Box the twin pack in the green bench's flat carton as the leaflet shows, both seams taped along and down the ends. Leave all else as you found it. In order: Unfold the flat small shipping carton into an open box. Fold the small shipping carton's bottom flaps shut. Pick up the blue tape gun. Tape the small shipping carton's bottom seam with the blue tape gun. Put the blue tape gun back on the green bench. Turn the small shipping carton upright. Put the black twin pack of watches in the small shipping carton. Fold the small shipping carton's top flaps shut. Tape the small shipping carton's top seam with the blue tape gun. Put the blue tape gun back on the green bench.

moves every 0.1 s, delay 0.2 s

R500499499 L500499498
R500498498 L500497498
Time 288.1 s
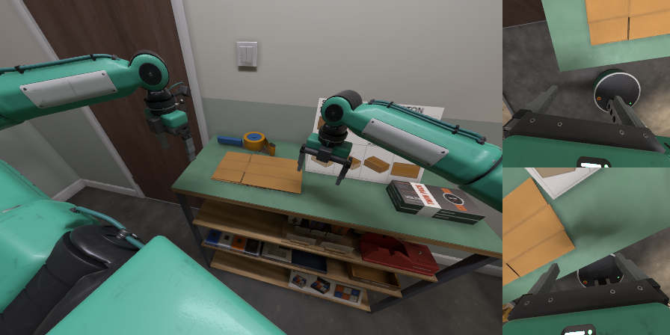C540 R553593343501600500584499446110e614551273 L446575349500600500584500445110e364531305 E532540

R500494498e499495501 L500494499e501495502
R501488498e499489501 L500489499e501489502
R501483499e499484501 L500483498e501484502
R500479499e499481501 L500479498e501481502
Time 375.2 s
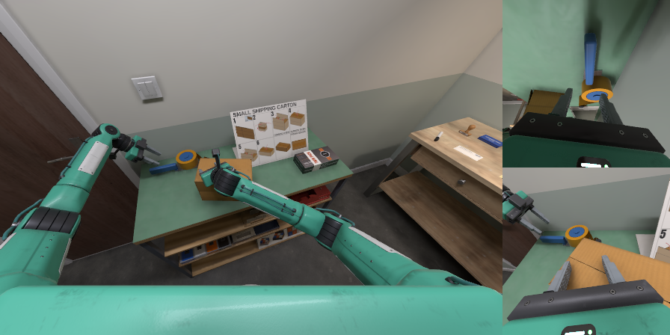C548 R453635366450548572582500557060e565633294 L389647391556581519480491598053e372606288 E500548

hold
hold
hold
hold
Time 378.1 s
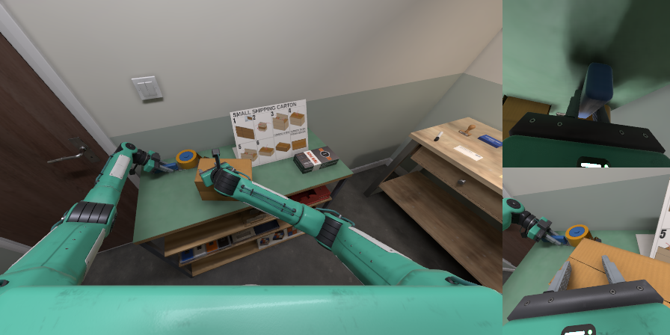C548 R453636366450548572582500557060e565633295 L395670396561577520470499595022e387613297 E500548

hold
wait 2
L502489499
L501475499
L496459499
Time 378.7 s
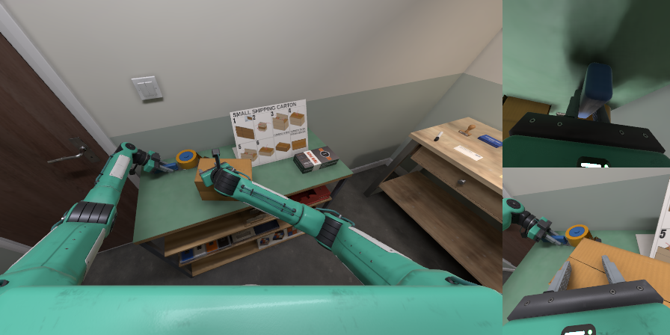C548 R453635366450548572582500557060e565633295 L395670396561577520470499595022e387613297 E500548

L490450495
L486447494
L484448494
L484450494e484482499
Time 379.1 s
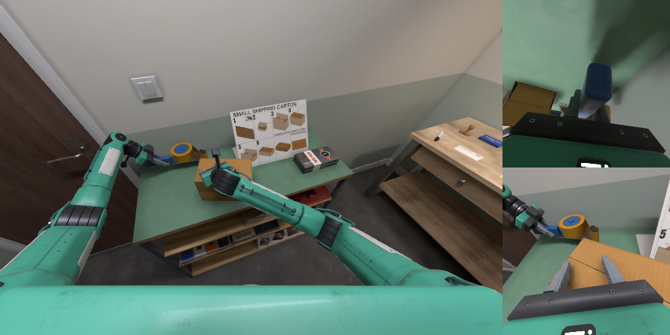C548 R453635366450548572582500557060e565633294 L392654395560577520470500595022e382612293 E500548

L485453494
L487461495
L491471496
L496484498
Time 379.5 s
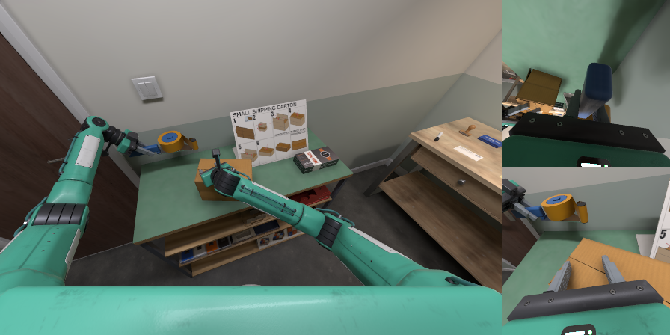C548 R453636366450548572582500557060e565633294 L384633392561577520469500595022e374604292 E500548

L499494499
hold
hold
L508490501504506502500
L515482503508513507500
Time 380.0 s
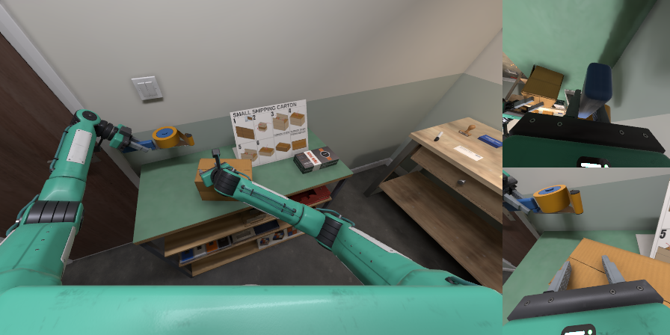C548 R453636366450548572582500557060e565633294 L383629392561577519469500595022e374603292 E500548

L523473506512520511500
L529468507515525514500
L537462509518528516500
L542459510519529516500
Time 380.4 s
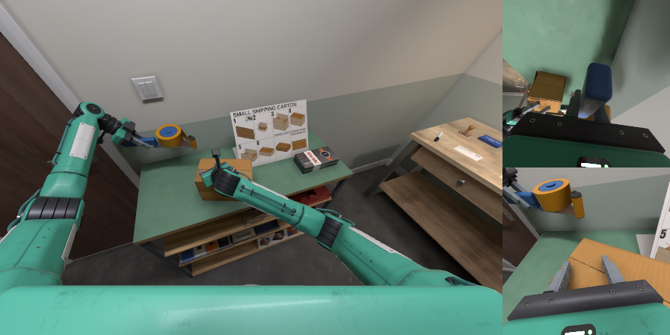C548 R453636366450548572582500557060e566633294 L389623393555582517487489599022e375601295 E500548

L547459509519528516500
L549460508519526515500
L552463506518524514500
L553464505517522514500
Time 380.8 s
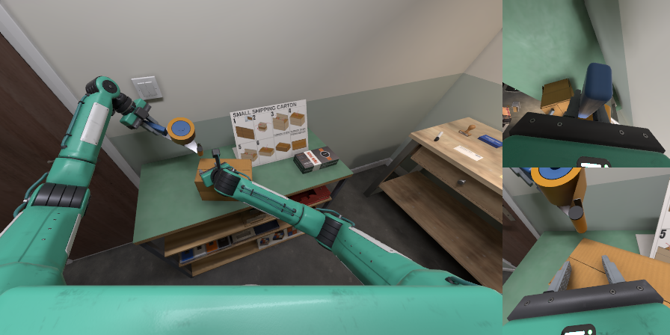C548 R453636366450548572582500557060e565633294 L405607397540590519535466587022e378595301 E500548

L555467502516520513500e514488516
L557469500516518512500
L558471497516516512500
L560473495515515512500
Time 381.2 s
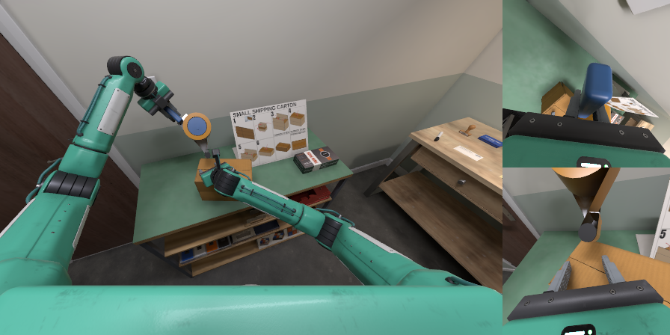C548 R453636366450548572582500557060e565633294 L431591399526591533572459556022e385590309 E500548

L560477492513514512500
L560480490513512511500
L560482487512511511500
L560483485512510511500
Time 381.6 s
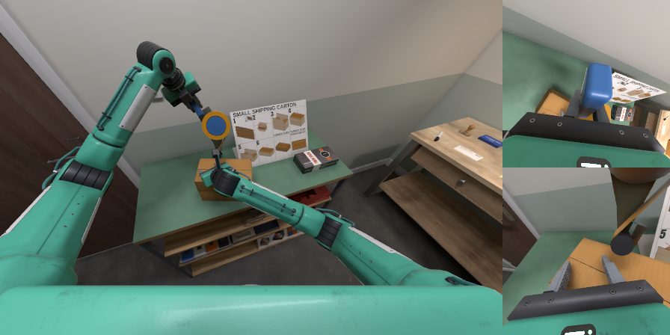C548 R453636366450548572582500557060e565633294 L453582397518586547588464532022e392587314 E500548

L560487482511508512500e531487517
L560490479510507512500
L560492477509507512500
L559495475509507512500
